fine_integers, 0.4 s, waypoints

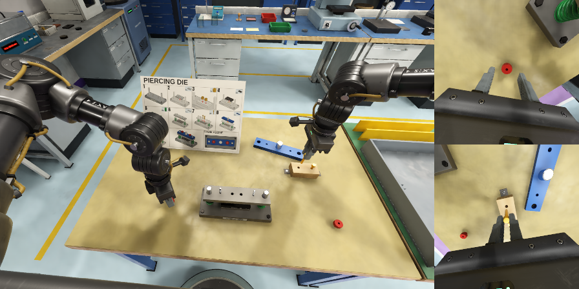R 554 -282 120, 0 0 -100, 100 0 0, 13. L 389 192 53, 0 0 -100, -87 -50 0, 50. Base. Camera 128 6 633, 66 5 -75, 8 -100 0
55419,-28244,11963,22178,22239,38,1263,38879,19183,5279,-27188,15676,57,4995,0,0,0

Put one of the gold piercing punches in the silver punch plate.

55023,-27572,13422,22183,22219,18,50,38904,19097,5357,-27188,15675,54,4995,1,0,1
